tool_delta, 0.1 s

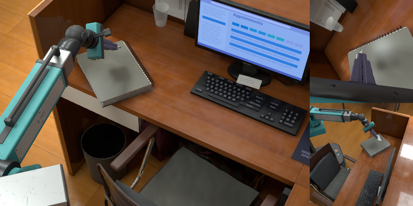R -180 1384 1479, 40 73 56, 5 59 -80, 0. Camera 1542, -1 76 65, 100 1 0

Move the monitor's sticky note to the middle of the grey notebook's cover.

R489501501506496473501
